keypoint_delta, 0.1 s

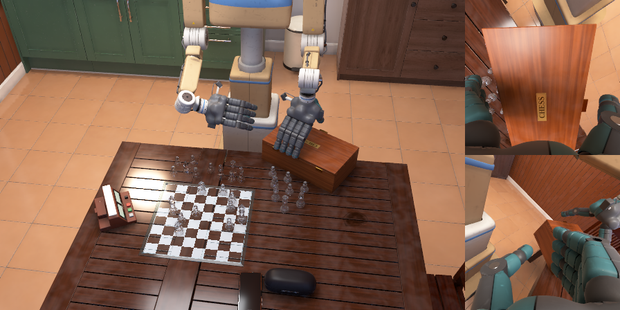R 34 1228 1638, 93 35 7, 28 -58 -77, 39, tips 0 -34 181, 43 31 184, 14 31 184, -14 31 184, -43 31 184. L 256 1233 1512, 0 100 -2, 64 1 77, 156, tips 0 123 161, 43 -121 166, 14 -121 166, -14 -121 166, -43 -121 166. Camera 1353, -1 66 75, 100 2 0

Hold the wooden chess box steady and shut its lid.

R500500500501497497499503504t500500500i500500500m500500500r500500500l500499500 L500517501501501499501500499t500500500i500499499m500499499r500499499l500499499
